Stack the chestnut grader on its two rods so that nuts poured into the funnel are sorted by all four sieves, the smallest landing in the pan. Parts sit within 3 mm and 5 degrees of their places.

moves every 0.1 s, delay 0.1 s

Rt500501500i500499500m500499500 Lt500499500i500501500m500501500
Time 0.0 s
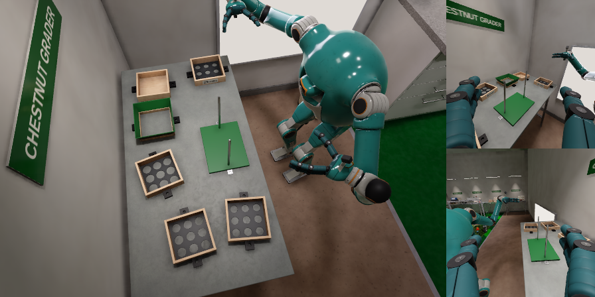C562 R522687500517507402402499483126t500425646i512574647m488574647e561733583 L568686348423506563563498577126t500575645i512426647m488426647e641748335

Rt500509500i500491500m500491500 Lt500491500i500509500m500509500
R500499500t500512500i500488500m500488500 Lt500488500i500512500m500512500
R500498500t500511500i500489500m500489500 Lt500489500i500511500m500511500
Rt500508499i500490499m500490499 Lt500492500i500511500m500511500
Rt500507500i500489500m500489500 Lt500493500i500511500m500511500
Rt500506500i500489500m500489500 Lt500494500i500511500m500511500
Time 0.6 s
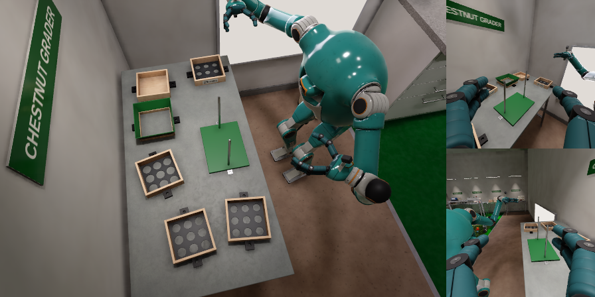C562 R522687500517507402402499483104t500438646i512560647m488560647e561733583 L568686348423506563563498577105t500562646i512440647m488440647e641748335

Rt500506500i500488500m500488500 Lt500494500i500511500m500511500
Rt500507500i500489500m500489500 Lt500494500i500511500m500511500
Rt500508500i500489500m500489500 Lt500493500i500511500m500511500
Rt500508500i500488500m500488500 Lt500492500i500511500m500511500
Rt500509500i500488500m500488500 Lt500491500i500512500m500512500
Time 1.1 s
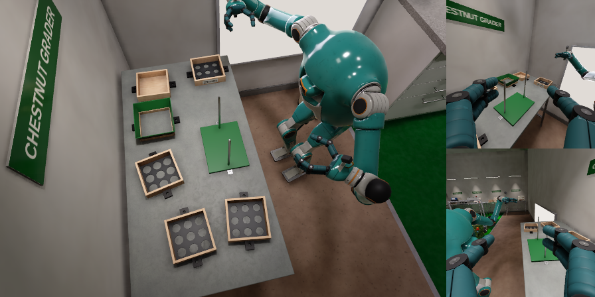C562 R522687500517507402402499483077t500448646i512543647m488543647e561733583 L568686348423506563563498577079t500552646i512457647m488457647e641748335

Rt500509500i500488500m500488500 Lt500491500i500512500m500512500 B501499500
Rt500509500i500488500m500488500 Lt500491500i500512500m500512500 B506494502
Rt500510500i500488500m500488500 Lt500491500i500513500m500513500 B514487504
Rt500512500i500494500m500494500 Lt500489500i500506500m500506500 B523479506
Rt500512500i500495500m500495500 Lt500488500i500506500m500506500 B529473507
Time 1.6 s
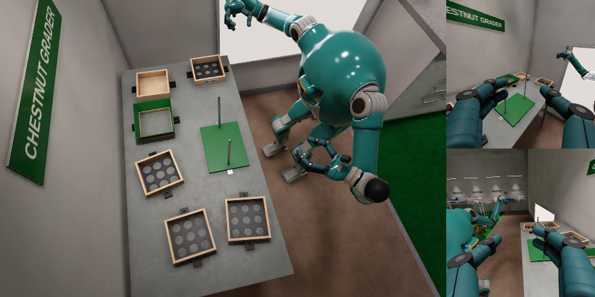C562 R519686500518507402402499482047t500462646i512526647m488526647e556733584 L566686348423506563563498578049t500539646i512474647m488474647e638748337

Rt500513500i500497500m500497500 Lt500487500 B533470508
Rt500503499i500496499m500496499 Lt500496499i500503499m500503499 B534469508
Rt500510496i500490497m500490497 Lt500489496i500510497m500510497 B533470508
Rt500503499i500498499m500498499 Lt500497499i500501499m500501499 B530472508
Rt500510498i500495499m500495499 Lt500490497i500506498m500506498 B525477507
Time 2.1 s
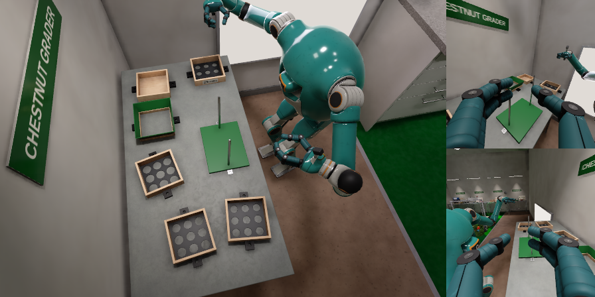C562 R495687505521507402402499479026t500475645i512518646m488518646e531733589 L546686354421506561561498579027t500525645i512481646m488481646e620748344

Rt500513497i500493498m500493498 Lt500502501i500496501m500496501 B519483505
Rt500497501i500504501m500504501 Lt500499500i500500501m500500501 B510491502
Rt500495503 Lt500494499i500504499m500504499
Rt500492503 Lt500501501i500499501m500499501
Lt500502502i500497501m500497501
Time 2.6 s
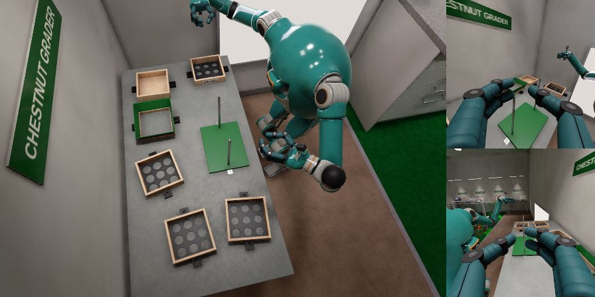C562 R482687506522507403403500477018t500481644i512516646m488516646e518733591 L537686357420506559559498580019t500519644i512483646m488483646e610748348

Lt500504502
hold
hold
hold
hold
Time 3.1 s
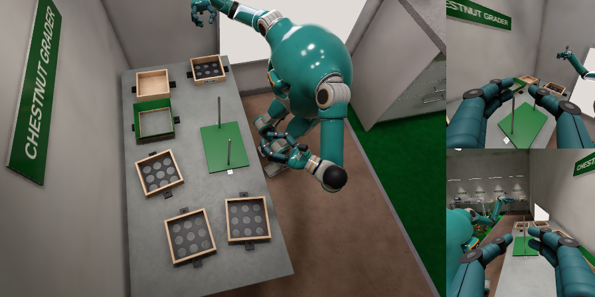C562 R483687506522507403403499478024t500479645i512520646m488520646e518733591 L538686357420506559559498580023t500521645i512481647m488481647e611748348

hold
R492506499501503498500
R483513499502507496500
R473519498503512495500
R466524497505515493500
R463527497505516492500
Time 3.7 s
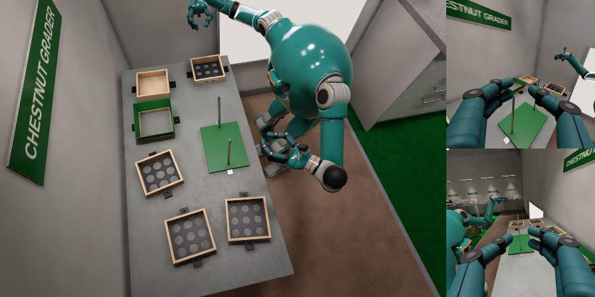C562 R476692506513509401401505488024t500479645i512520646m488520646e520733592 L537686357420506559559498580024t500521645i512481647m488481647e611748348

R463527497505516493500e506493506
R463527497505516493500
R463527497505517492500
R462528497505517492500
R463527497505517492500
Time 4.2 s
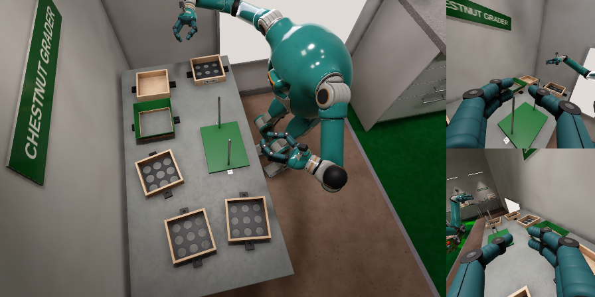C562 R455707504485517403404519518024t500479645i512520646m488520646e522730594 L537686357420506559559498580024t500521645i512481647m488481647e611748348

R465527498505517492500
R468526499505516493500
R470526500505516493500e496473504
R472527501505517492500e493467502
R475527503506517492500
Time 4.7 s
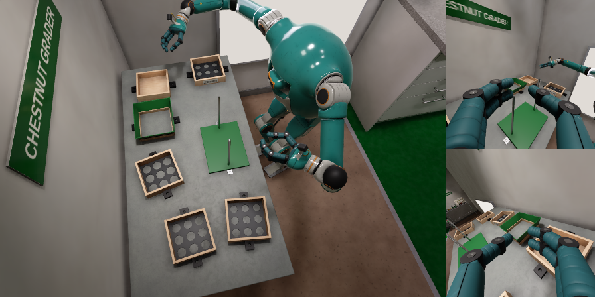C562 R436722504461529413417530548024t500479645i512520646m488520646e519720596 L537686357420506559559498580024t500521645i512481647m488481647e611748348

R478525504505517493500
R480525505505517493500
R481526506505516492500
R482524506505515493500
R483522506505515493500
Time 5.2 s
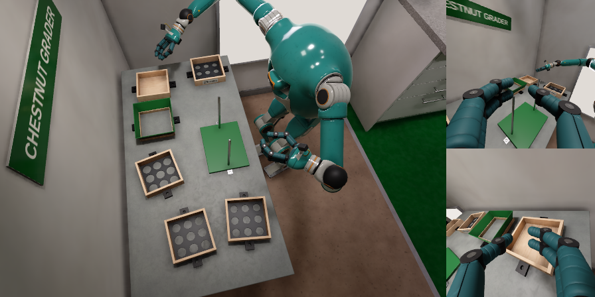C562 R423737506442544431441536573024t500479645i512520646m488520646e514696593 L537686357420506559559498580024t500521645i512481647m488481647e611748348

R483523505504515493500
R482524505505516493500e474447433
R481525505505516493500e476465434
R482523505505515493500e479482442
R486520504504513494500e485492456
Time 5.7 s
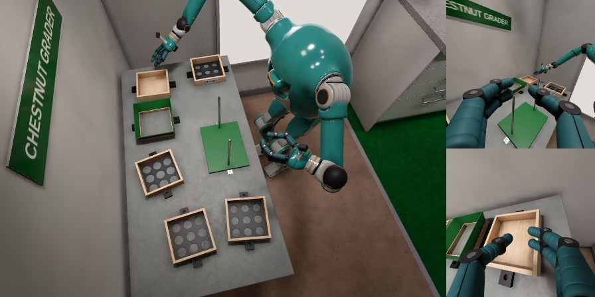C562 R414750510433558454469535588024t500479645i512520646m488520646e501666564 L537686356420506559559498580024t500521645i512481647m488481647e611748348

R491513502503509496500
R495507501502505498500
R498502501
hold
hold
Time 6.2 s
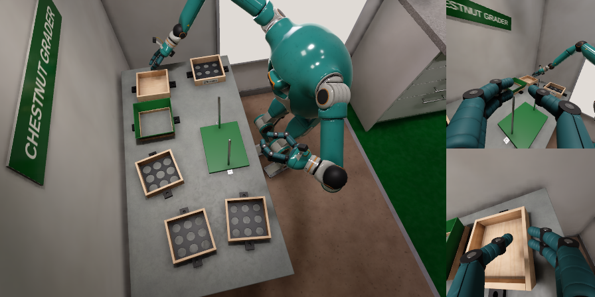C562 R409757512431565466485533593024t500479645i512520646m488520646e496664550 L537686356420506559559498580024t500521645i512481647m488481647e611748348

R500508498499500500500
R499515497e494513504
R497520499e492518506
R495520499e492519504
R495518499e493516500
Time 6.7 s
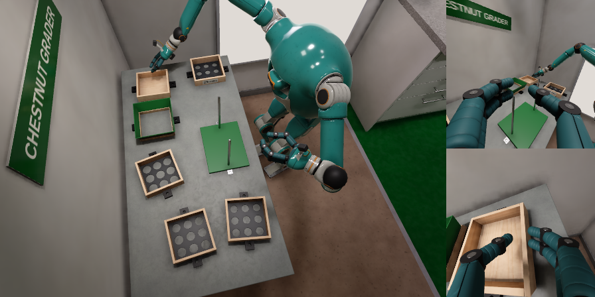C562 R408763511431564466485533593024t500479645i512520646m488520646e493669551 L537686357420506559559498580024t500521645i512481647m488481647e611748348

R496514500t500504500i500497500m500497500
R497508499t500505500i500496500m500496500
R499505499t500505500
Rt500505500i500496500m500496500
R500500500t500505500i500496500m500496500
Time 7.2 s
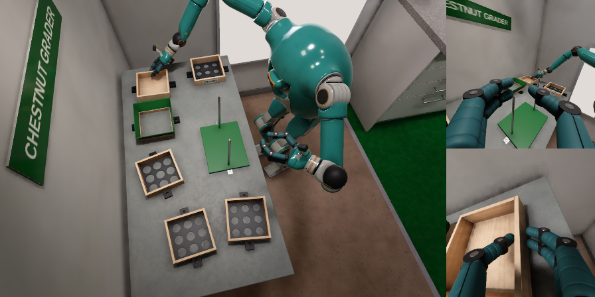C562 R406769511431564466485533593017t500483645i512517646m488517646e491675550 L537686357420506559559498580024t500521645i512481647m488481647e611748348

Rt500505500i500496500m500501500
Rt500505500i500496500
Rt500500499i500496500
Ri500496500
Rt500498500i500496500
